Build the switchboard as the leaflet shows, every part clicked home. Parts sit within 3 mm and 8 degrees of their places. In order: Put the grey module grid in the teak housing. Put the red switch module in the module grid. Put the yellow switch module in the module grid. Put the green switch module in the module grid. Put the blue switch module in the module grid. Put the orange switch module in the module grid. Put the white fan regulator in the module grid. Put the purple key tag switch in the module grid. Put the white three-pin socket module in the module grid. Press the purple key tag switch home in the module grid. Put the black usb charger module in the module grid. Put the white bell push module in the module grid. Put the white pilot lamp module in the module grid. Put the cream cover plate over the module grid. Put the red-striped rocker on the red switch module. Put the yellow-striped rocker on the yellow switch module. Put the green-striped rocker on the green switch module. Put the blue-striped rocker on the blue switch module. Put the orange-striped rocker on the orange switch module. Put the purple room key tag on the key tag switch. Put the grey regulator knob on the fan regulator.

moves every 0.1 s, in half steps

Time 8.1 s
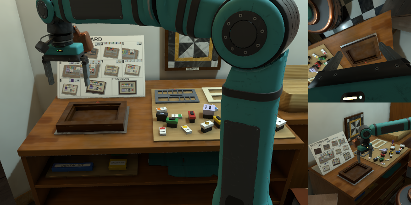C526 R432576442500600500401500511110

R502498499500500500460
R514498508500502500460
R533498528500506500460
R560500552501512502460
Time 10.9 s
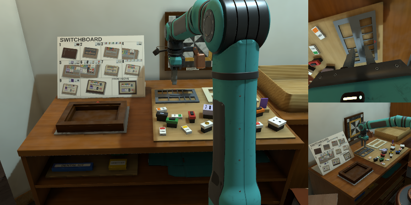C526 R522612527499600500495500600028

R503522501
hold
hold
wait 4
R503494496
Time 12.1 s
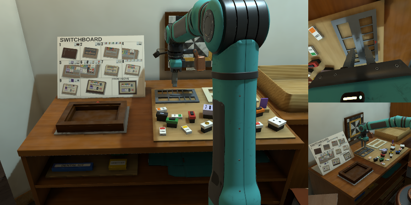C526 R522613527500600500495500600028

R508516498
R513536495500502500500
R515552494
R512558493
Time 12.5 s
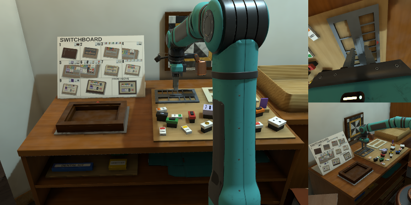C526 R524620526500600500496500600028

R507548496
R505536497
R502520499
hold
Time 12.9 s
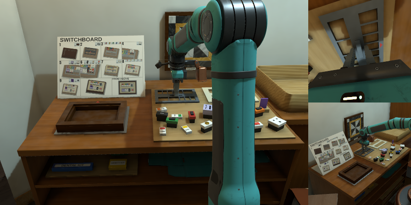C526 R525626526500600500496500600028

hold
R501498497500500500472
hold
hold
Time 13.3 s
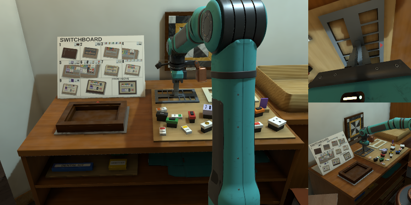C526 R525626526500600500496500600014

hold
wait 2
R500472496
R497444490
R486412471
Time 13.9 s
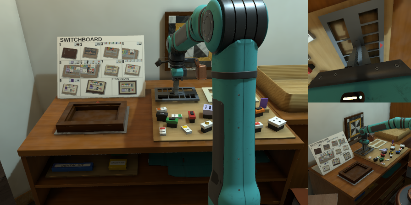C526 R524622526500600500496500600013

R470400448
R446410427
R425428416
R406450415
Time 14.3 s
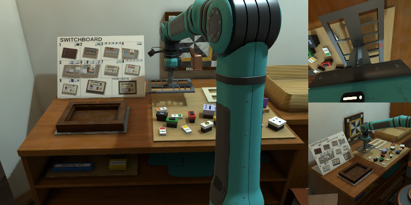C526 R515608514500600501496499600013

R393464420
R382474430
R377482437
R372490444
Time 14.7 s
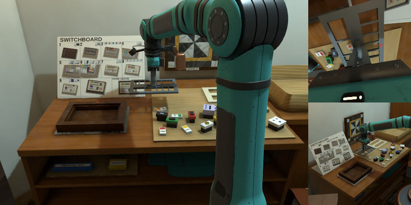C526 R496603502500600501496499600013

R369494451
R368498458
R366498463
R364498467
